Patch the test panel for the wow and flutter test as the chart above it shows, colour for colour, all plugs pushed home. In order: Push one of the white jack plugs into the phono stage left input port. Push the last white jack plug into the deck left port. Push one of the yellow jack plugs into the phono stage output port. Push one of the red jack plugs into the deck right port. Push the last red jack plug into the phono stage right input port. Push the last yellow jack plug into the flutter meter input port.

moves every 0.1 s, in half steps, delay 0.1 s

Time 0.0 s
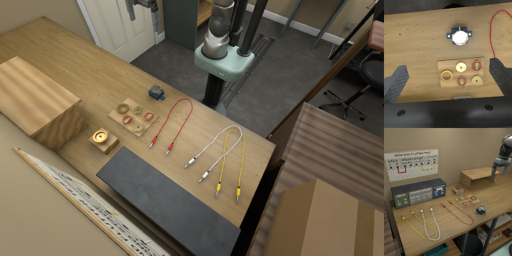C559 R457601426500600500583500444110e531535477

hold
B505500500
B516500500
B525500500
B524500500
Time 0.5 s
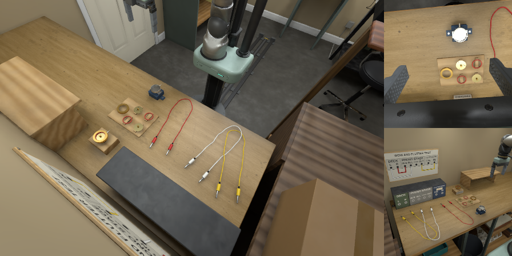C559 R454601421500600500583500444110e528535472

hold
hold
hold
hold
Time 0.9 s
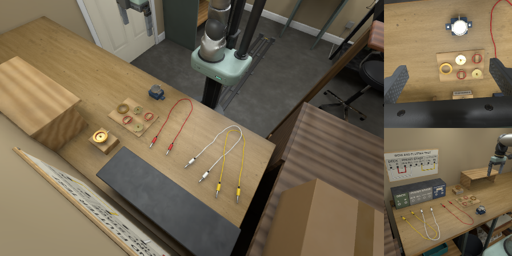C559 R452601418500600500583500444110e526535469

hold
hold
hold
R510508486499500502460
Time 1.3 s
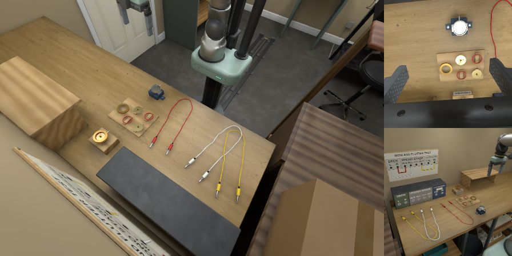C559 R452601418500600500583500444110e527535469

R523516469498500501460
R537528448495502503460
R547538432493502504460
R555540424492502506468
